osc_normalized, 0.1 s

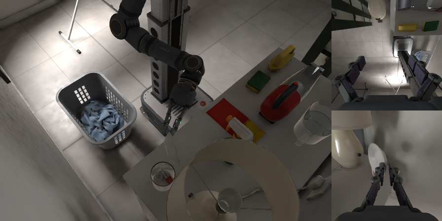R 423 -489 171, 41 -87 -28, -88 -46 14, 11. L 402 337 379, 0 0 -100, 0 -100 0, 106. Camera 670 -729 869, -38 35 -86, 67 74 1

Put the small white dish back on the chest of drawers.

[-0.006, 0.032, -0.041, 0.097, -0.044, -0.035, 1.00, 0.000, 0.000, 0.000, 0.000, 0.000, 0.000, -1.00]
